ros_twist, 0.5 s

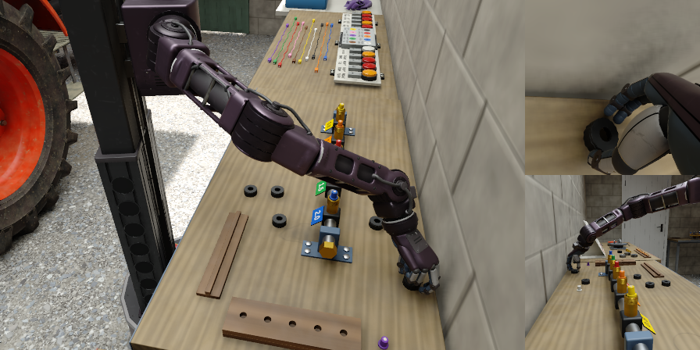R 537 -517 860, 0 0 -100, 53 -85 0, 39, tips 13 15 105, 20 66 105, 5 66 105, -9 33 56, -18 33 50. Base. Camera 189 -998 1495, 7 80 -60, 100 -9 0

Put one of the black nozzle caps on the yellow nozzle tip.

twist: {linear: {x: 0.000, y: 0.000, z: -0.009}, angular: {x: 0.00, y: 0.00, z: 0.00}}
gripper: {position: 0.035}
thumb: {thumb_x: 0.000, thumb_y: 0.011, thumb_z: 0.000}
index: {index_x: -0.002, index_y: -0.010, index_z: 0.000}
middle: {middle_x: 0.000, middle_y: -0.009, middle_z: 0.000}
ring: {ring_x: 0.000, ring_y: 0.000, ring_z: 0.000}
little: {little_x: 0.000, little_y: 0.000, little_z: 0.000}
cmd_vel: {linear: {x: 0.000, y: 0.000}, angular: {z: 0.000}}
